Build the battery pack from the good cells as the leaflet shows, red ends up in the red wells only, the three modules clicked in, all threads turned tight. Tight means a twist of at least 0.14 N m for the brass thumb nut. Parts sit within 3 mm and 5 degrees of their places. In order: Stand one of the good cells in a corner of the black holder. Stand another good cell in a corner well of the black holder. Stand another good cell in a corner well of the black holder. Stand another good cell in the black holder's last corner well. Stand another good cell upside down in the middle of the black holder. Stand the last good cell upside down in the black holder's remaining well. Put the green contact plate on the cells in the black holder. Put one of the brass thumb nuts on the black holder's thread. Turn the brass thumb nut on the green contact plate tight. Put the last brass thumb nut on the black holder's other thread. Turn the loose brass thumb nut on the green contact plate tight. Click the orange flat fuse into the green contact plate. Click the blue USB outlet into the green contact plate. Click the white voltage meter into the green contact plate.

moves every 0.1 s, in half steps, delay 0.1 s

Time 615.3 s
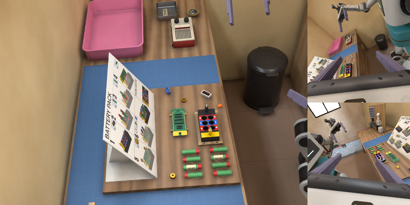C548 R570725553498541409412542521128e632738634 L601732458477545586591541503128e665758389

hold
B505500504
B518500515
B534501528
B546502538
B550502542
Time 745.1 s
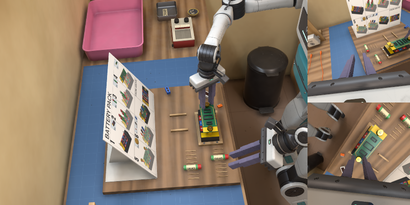C548 R527789505500600500419500441028e558725574 L539769426427567515520500598030e651711377

R500498500500384500500
R500498500500384500500
R500500500500384500500
R500502500502384499500
R500500500502384499500
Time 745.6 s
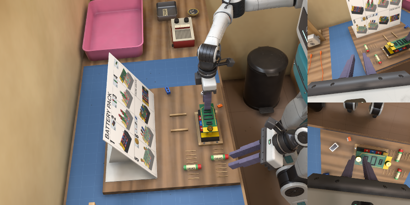C548 R527789505500600500516500401028e558723574 L539769426427567515520500598030e651711377

R500498500500388500500
R500500500498428501500
R500500500500474500500
hold
R500500500
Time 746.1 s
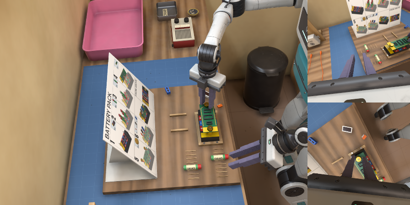C548 R527789505500600500580500440028e558722574 L539769426427567515520500598030e651711377

R500500500500500500472
hold
hold
hold
hold
hold
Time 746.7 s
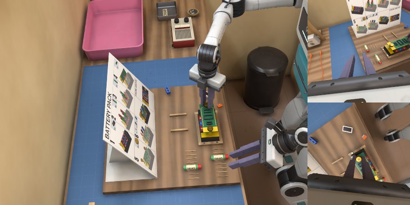C548 R527789505500600500580500441021e558722574 L539769426427567515520500598030e651711377

R500500500500506500500
R500500500500546500500e502512503
R500500500500590500500
R500500500500610500500
R500500500500616500500
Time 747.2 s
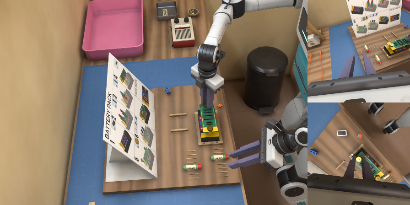C548 R527789505500600500555500417021e558723574 L539769426427567515520500598030e651711377

R500500500500616500500
R500500500500616500500
R500500500500616500500
R500500500500616500500
R500500500500616500500
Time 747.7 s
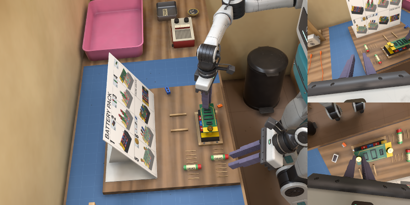C548 R527789505500600500451500413021e558724574 L539769426427567515520500598030e651711377

R500500500500616500500
R500500500500618500500
R500500500500618500500
R500500500500616500500
R500500500500616500500
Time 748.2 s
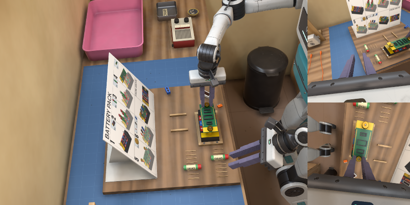C548 R527789505500600500400500506021e558726574 L539769426427567515520500598030e651711377

R500500500500616500500e500514493
R499500498500616500500
R500500500500616500500
R500500500500616500500
R500500500500616500500
